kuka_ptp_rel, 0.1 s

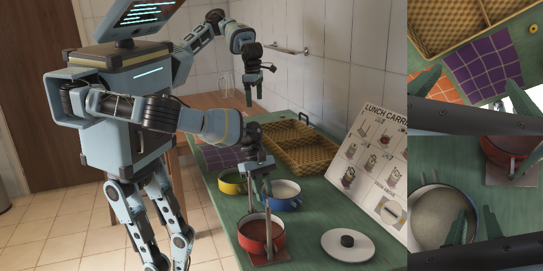R joints 94 6 -116 70 71 -71 -70, 554 -78 903, 31 -26 -91, -60 -80 1, 28. L joints -24 125 23 119 -69 65 -139, 365 352 1090, 0 0 -100, 0 -100 0, 110. Torso joints 518. Base. Camera 881 -938 1482, -49 79 -36, 87 49 -11

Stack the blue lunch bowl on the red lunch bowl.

R: PTP_REL {A1 -0.75, A2 0.61, A3 2.29, A4 -2.61, A5 4.01, A6 -0.15, A7 -4.99}
